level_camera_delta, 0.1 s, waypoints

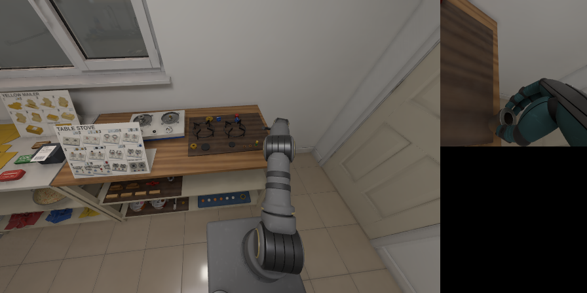R 343 664 659, 0 100 0, 51 0 86, 24, tips 13 20 104, 20 57 105, 5 57 106. Base. Head -6 49. Camera 755, 0 75 66, 100 0 0

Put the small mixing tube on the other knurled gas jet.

R472444505500500500485t502523491i498487496m500488495 B500500500 E497497
